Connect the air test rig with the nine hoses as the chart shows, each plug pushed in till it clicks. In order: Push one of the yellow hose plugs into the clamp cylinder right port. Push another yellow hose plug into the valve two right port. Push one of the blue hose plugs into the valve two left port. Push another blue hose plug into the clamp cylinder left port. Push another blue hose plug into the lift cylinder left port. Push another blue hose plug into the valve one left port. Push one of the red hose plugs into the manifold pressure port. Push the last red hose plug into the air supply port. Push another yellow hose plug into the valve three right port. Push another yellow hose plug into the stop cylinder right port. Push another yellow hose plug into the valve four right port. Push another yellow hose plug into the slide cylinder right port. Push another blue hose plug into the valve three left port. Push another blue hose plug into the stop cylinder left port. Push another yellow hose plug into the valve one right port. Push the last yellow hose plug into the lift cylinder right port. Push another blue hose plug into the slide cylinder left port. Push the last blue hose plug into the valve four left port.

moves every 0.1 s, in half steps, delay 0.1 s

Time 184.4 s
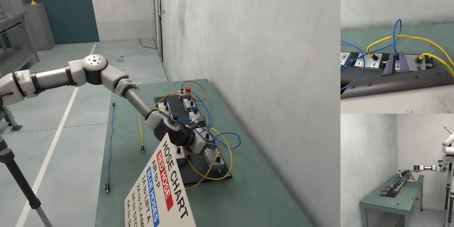C533 R540643417575556534541500409012e430577449

hold
hold
R500516500
R500524500
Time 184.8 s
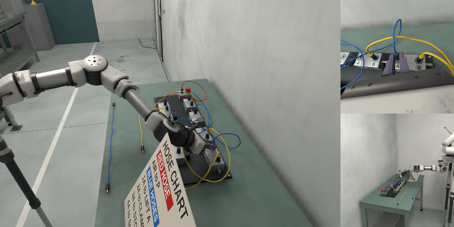C533 R540643417575556534542500409012e430577449

R500528500
R500532500
hold
hold
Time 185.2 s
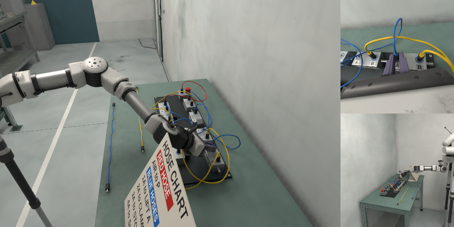C533 R540645417576555535542500409012e430579448

R500510500
R500498500
R500496500
hold
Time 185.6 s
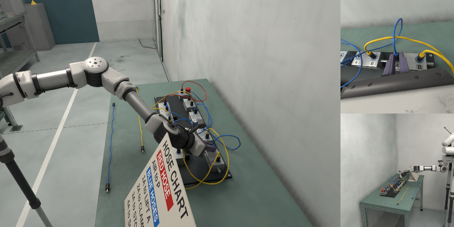C533 R540645417575556534542500409012e430579448

hold
R498496499500500500510
hold
hold
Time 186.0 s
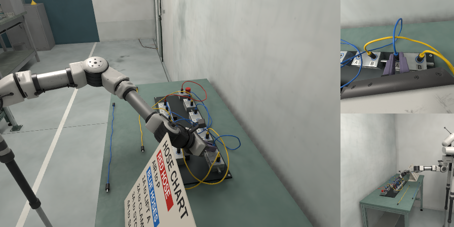C533 R540645417575557534542500409013e430579448

hold
R491492497
R474472489499498502500e492470510
R480444497494490511500
